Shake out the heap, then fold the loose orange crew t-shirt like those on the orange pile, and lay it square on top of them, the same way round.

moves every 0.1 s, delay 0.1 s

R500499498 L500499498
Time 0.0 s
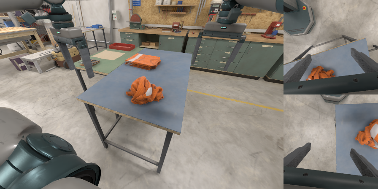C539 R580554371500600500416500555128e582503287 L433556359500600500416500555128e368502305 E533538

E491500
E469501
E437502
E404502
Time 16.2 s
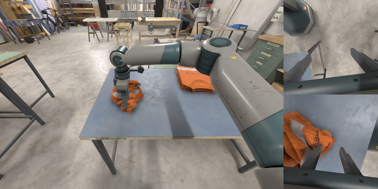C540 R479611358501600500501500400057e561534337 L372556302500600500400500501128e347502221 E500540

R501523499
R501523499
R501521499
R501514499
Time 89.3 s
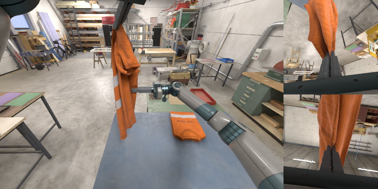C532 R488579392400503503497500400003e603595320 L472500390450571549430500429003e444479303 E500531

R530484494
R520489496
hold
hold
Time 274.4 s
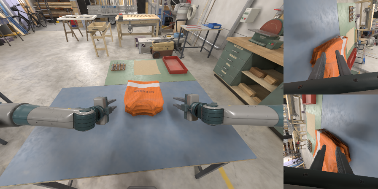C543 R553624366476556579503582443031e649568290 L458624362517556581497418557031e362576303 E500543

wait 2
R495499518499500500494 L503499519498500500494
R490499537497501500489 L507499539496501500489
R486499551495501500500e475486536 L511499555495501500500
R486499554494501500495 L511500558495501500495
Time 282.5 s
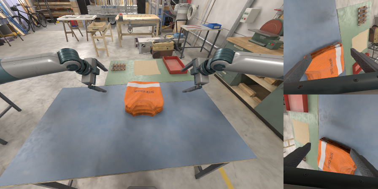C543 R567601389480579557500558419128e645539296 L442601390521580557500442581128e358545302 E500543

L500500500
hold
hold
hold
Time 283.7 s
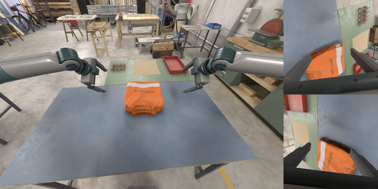C543 R567601389480580557500558418128e645539295 L442601389521580556500442582128e358544302 E500543

hold
hold
R500499499
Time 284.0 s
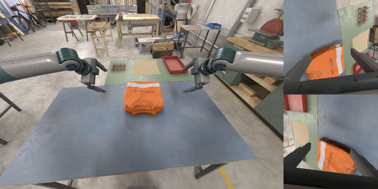C543 R567601389480580557500558418128e645539295 L442601389521580556500442582128e358544302 E500543

done
